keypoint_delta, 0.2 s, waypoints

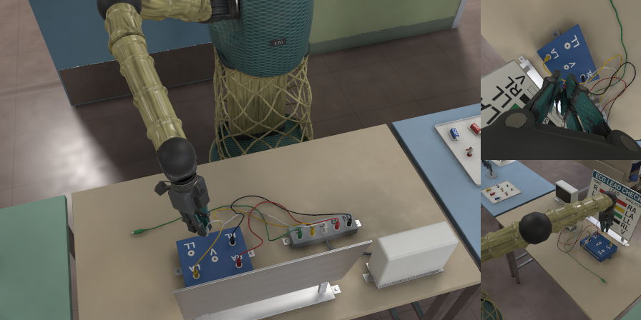R -132 1067 669, 14 98 -17, 53 7 85, 11. Camera 1275, -2 77 64, 100 3 0

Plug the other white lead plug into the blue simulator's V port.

R506554500528497506518493487
